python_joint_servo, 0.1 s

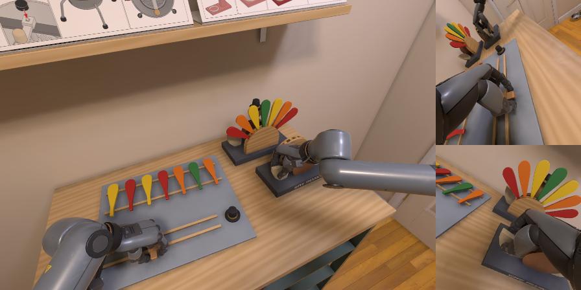R joints 31 71 -51 118 35 -49 67, 584 -208 72, 6 17 -98, 100 3 7, 8, tips 17 33 124, 24 56 126, 6 58 125, -14 43 56. L joints 9 54 -17 116 79 -71 -41, 485 218 30, 2 0 -100, -29 96 -1, 11, tips 17 -27 123, 25 -64 125, 6 -44 75, -13 -40 67. Torso joints 710. Camera 195 109 592, 73 -22 -64, -33 -94 -5
right.servo_j([0.542, 1.233, -0.893, 2.060, 0.605, -0.858, 1.177])
right.gripper.move(0.008)
right.move_thumb(0.017, 0.033, 0.124)
right.move_index(0.024, 0.056, 0.126)
right.move_middle(0.006, 0.058, 0.125)
right.move_ring(-0.014, 0.043, 0.056)
left.servo_j([0.165, 0.945, -0.303, 2.030, 1.377, -1.231, -0.720])
left.gripper.move(0.011)
left.move_thumb(0.017, -0.027, 0.123)
left.move_index(0.025, -0.064, 0.125)
left.move_middle(0.006, -0.044, 0.075)
left.move_ring(-0.013, -0.040, 0.067)
torso.move(0.710)

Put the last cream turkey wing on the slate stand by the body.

right.servo_j([0.540, 1.232, -0.894, 2.058, 0.603, -0.856, 1.177])
right.gripper.move(0.009)
right.move_thumb(0.017, 0.032, 0.124)
right.move_index(0.024, 0.057, 0.126)
left.servo_j([0.166, 0.945, -0.304, 2.031, 1.376, -1.231, -0.718])
left.gripper.move(0.006)
left.move_thumb(0.017, -0.031, 0.123)
left.move_index(0.024, -0.061, 0.124)
left.move_middle(0.006, -0.044, 0.076)
left.move_ring(-0.013, -0.040, 0.068)
